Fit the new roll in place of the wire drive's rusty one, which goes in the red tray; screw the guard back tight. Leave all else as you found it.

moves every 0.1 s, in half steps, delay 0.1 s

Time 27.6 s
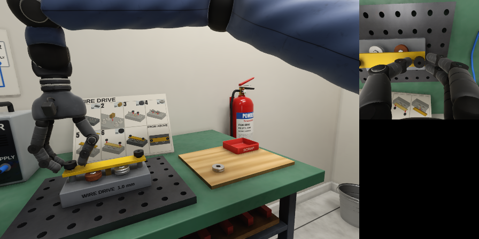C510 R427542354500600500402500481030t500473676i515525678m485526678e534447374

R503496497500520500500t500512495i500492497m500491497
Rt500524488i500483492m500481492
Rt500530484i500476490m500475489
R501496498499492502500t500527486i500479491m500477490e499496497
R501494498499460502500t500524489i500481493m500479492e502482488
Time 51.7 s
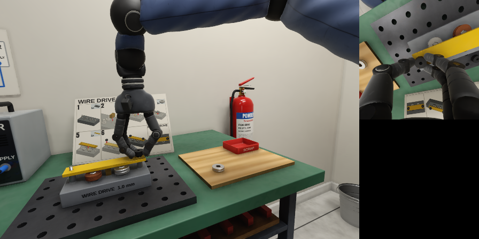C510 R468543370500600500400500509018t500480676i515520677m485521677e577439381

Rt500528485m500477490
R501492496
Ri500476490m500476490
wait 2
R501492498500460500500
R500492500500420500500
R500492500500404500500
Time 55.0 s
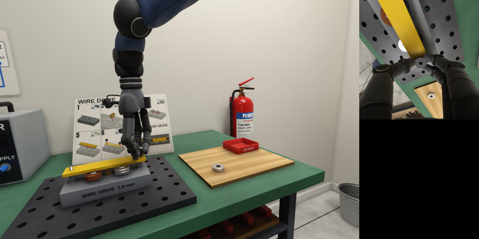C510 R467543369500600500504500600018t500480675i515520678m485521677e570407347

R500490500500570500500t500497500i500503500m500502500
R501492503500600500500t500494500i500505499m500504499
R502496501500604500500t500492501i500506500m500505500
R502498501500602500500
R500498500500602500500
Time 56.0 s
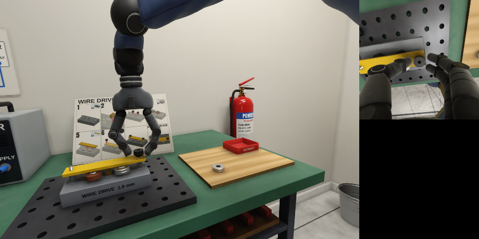C510 R467542370500600499600500505036t500470677i515529678m485528678e574420364

R503496499500598500500
R503496497501598498500
R503496499501596498500
R501496498500596500500
R503496499500596500500
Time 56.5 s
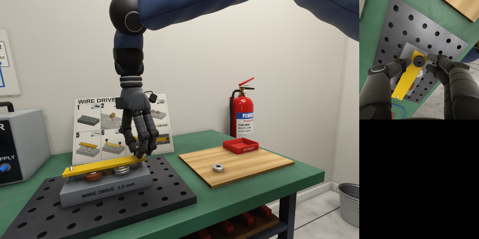C510 R467542370500600500565500424036t500470677i515529678m485528678e576427371

R503498499500596500500
R501496496500598500500
R503498497500598500500
R503496497500596500500
R503498497498596499500
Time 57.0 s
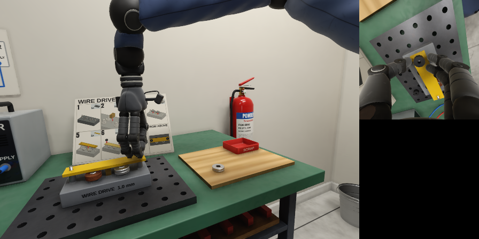C510 R467542370499600500479500402036t500470677i515529678m485528678e576433377

R501500496498596499500
R503500497501596498500
R505500497500598500500
R505498497500596500500t500508500i500492500m500492500
R505498497500590500500t500512500i500489500m500489500
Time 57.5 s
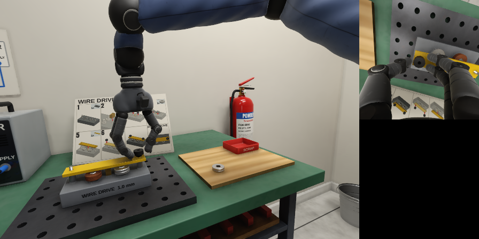C510 R468543370500600500410500456036t500470677i515529678m485528678e576439381

R504496495500578500500i500489500m500489500e499492496
R504498495500544500500t500506498i500496499m500496499
R504496495500514500500t500514493i500490495m500489495
Rt500524488i500481492m500480491
Rt500524488i500481492m500479491
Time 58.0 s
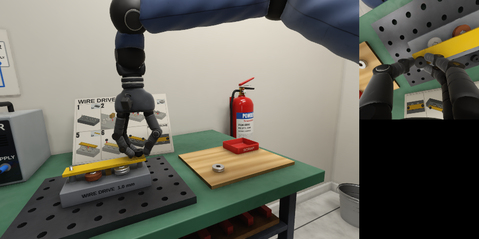C510 R468543370500600500400500509020t500479676i515521678m485522678e577439381

R501494498500486500500t500522489i500482493m500481492
R501494498500450500500t500516493i500487495m500485495
R500494500500418500500t500512495i500490496m500489496
R500494500500404500500
R500494500500402500500t500515494i500488496m500487496
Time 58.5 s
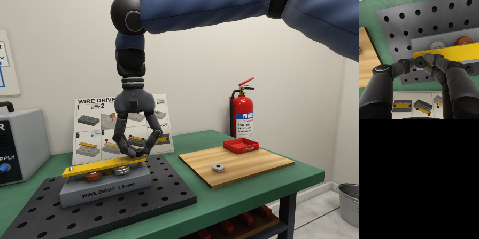C510 R468543370500600500403500477018t500480675i515520677m485521677e577437379

R500494500502402501500t500517493i500487495m500486495
R501494498501404503500e498476480
R501494498499404502500t500516493m500487495
R499494497500404500500
R499494497500404500500i500488496
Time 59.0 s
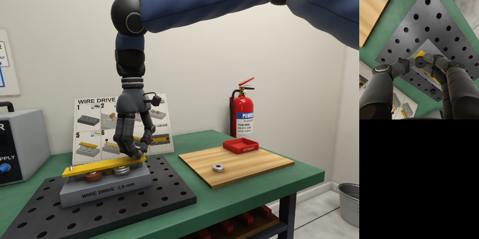C510 R468543371500600500459500409018t500480675i515520677m485520677e576430374

R499494497500404500500
R499494497501402503500
R499494496501402503500
R499494496500402500500
R499496496500400500500
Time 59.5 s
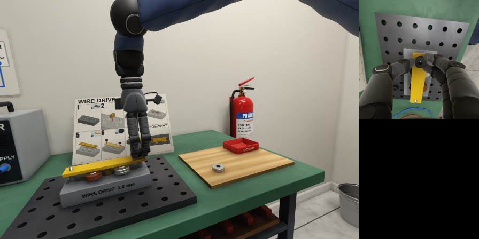C510 R467543371500600500547500412018t500480675i515520677m485520677e575423368

R498494493499398502500
R500494494501400503500
R500496494501398503500
R500496494500398500500
R502496492500398500500
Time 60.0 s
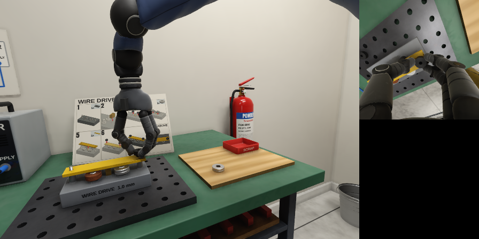C510 R466543370500600500599500487018t500480675i515520677m485520677e573416360

R502496492499398502500
R504496493499398502500
R504496493500398500500t500515494
R504496495500400500500
R504496495499402502500e497494489
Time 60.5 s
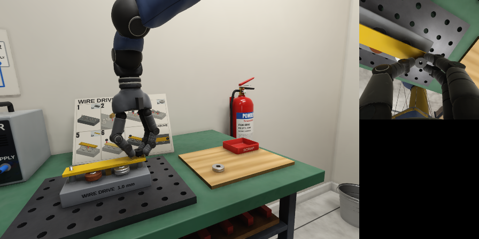C510 R467543369501600500568500574018t500480675i515521677m485520677e570408350

R506496496499404502500e504506506
R505496497499404502500e503508509
R503494497500422500500e501508511
R503492497500458500500e503512518
R501490496e505514523
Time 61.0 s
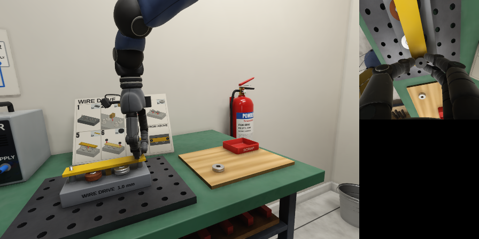C510 R467542369500600500488500599018t500480675i515521677m485521677e570407348

R501488496e505516523
R501488496e502514520
hold
hold
hold
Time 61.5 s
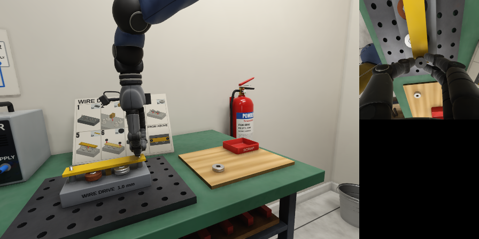C510 R467540369500600500482500598018t500480675i515521677m485521677e572409351

hold
hold
R504498499
hold
R503498499
hold
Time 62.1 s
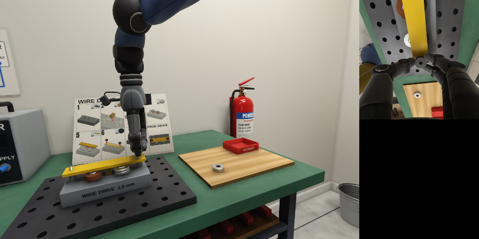C510 R468541369500600500483500599018t500480675i515521677m485521677e572409351

hold
R496482501500510500500e500516521
R483468507500524500500e498532539
R458474520500546500500e477562570
R435490534500566500500t500514495i500487495e447592592
R419500543501580498500e426586573
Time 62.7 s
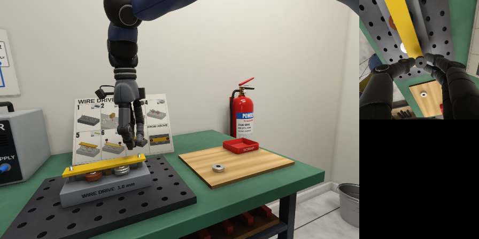C510 R461536372500600500508500600018t500480675i515521677m485521677e571416359

R414500544501586498500e414556533
R416508540502590501500e408542512
R420526540502592501500e410546513
R442556530502586501500e433560527
R472580516502576501500
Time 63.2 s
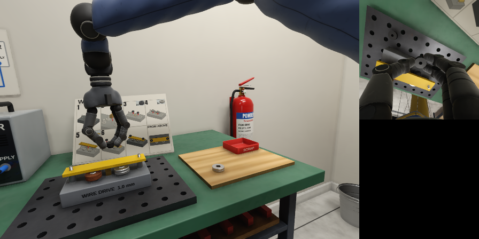C510 R439541384501600499578500562018t500480676i515520677m485520677e550431369

R494580504501550503500
R501564498
R502546494
R502532494t500513495i500490496m500489496
R503516497t500505499i500496499m500495499
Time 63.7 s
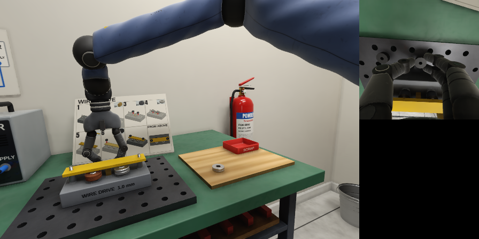C510 R437560385500600500593500537018t500480676i515520677m485520677e544443376

R503504499t500499500i500501500m500501500
Rt500498500i500502500m500502500
Rt500497500i500503500m500503500
Rt500497500i500504500m500504500
R501496498t500492500i500508500m500508500
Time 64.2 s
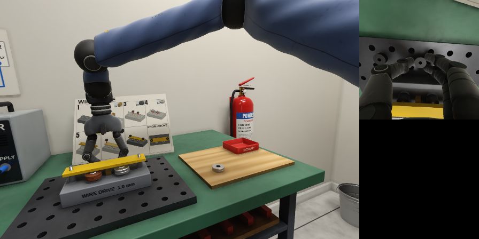C510 R437561385500600500593500537024t500476676i515523677m485523677e544444377

hold
Ri500505500
Ri500502501m500502501
hold
hold
Rt500499500
hold
hold
R501496496
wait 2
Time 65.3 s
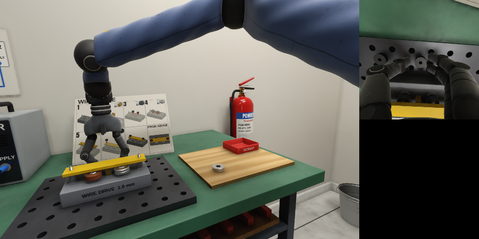C510 R437561385500600500593500537040t500468676i515530678m485530678e544444377

R503476499t500497501i500503500m500503500
R503454499500504500500t500492501i500508500m500508500
R501432496500518500500t500493500
R506420494500534500500e503484490
R516418488501558498500i500502500e515490499
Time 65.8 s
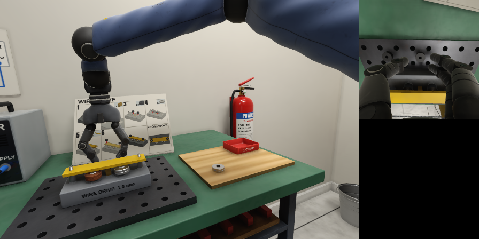C510 R437551385500600500596500529053t500461677i515537678m485537678e546440375

R531426481501580498500e525482495
R548450474501584498500e539478496
R560470465498580499500e549494510
R567486461498582499500e556518528
R570494459499584497500e556530535
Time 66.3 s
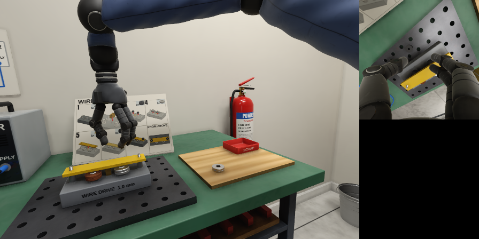C510 R448537379499600500591501459055t500461676i515538678m485538678e557436375

R569498461499582497500e553512519
R565498460499578497500e552480494
R553500466499562497500e540466481
R535506477499546497500e523472482
R518508489499528497500e508484488
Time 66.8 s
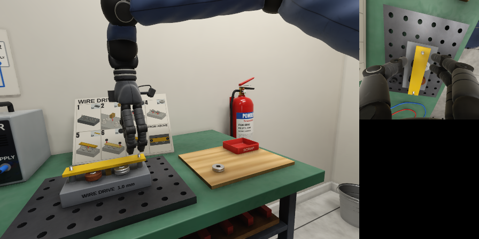C510 R464538370499600500545501411055t500461676i515538678m485538678e573435377

hold
hold
hold
R501500496
R502516494e496498499
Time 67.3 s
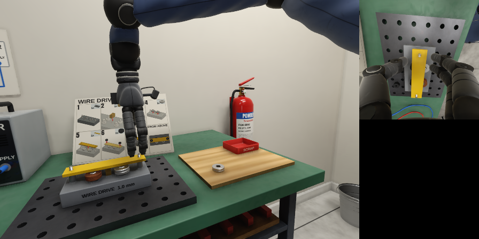C510 R465539370500600500537500407055t500461676i515538678m485538678e574432375

R502534494e494492494
R502536494e494500500
R503530497t500504500i500496500m500495500e495512509
R503516499501500503500t500512500i500488500m500487500e499512510
Ri500488500
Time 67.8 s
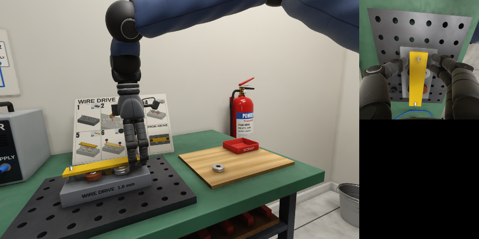C510 R465547369501600500537500407052t500462676i515536678m485536678e573431375

Rt500503499i500497499m500497499
Rt500511496i500492497m500492497
Rt500521492i500485494m500485494
Rt500527490i500480494m500480494
Rm500481494
Rt500526491m500480494
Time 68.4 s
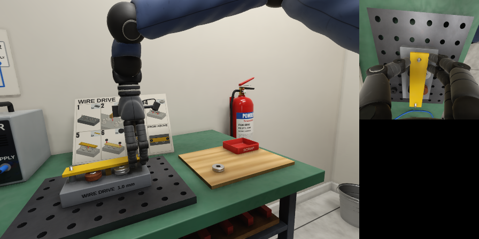C510 R465548369500600500537500407038t500469676i515530677m485529677e573432375

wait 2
R503490497498500506500i500480494
R503482497495500509500
R503474499495500509500
R501468496
R501466496
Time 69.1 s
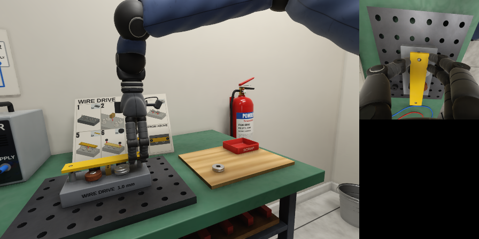C510 R465545369495600498537500407038t500469676i515530677m485529678e578434377

R501468496
R501480498
hold
hold
R503496499
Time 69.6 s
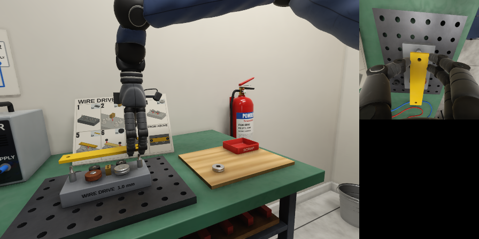C510 R465539369495600498537500407038t500469676i515530677m485529678e579432375

R504494499
R514492515
R526492536
R545492563502500501500
R559496584503500499500
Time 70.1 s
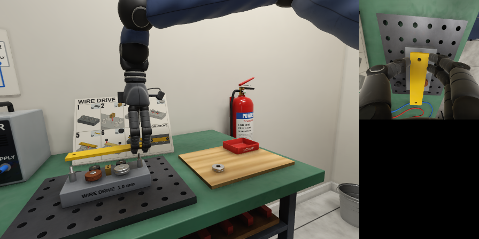C510 R468539373495600497537500407038t500469676i515530677m485529678e582432376

R568496595e544494493
R570498602e542482482
R571500600503500499500
R568514597503500497500
R549554570
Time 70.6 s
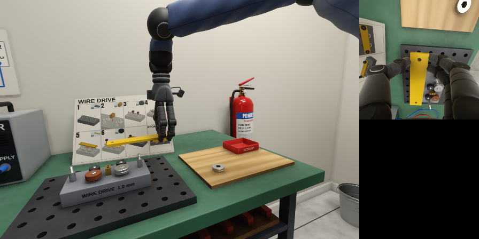C510 R485539399496600498537500407038t500469676i515530677m485529678e596432376

R528590538
R510594514
R504574501503500499500
R502548494
R501530496t500519493i500485496m500485495
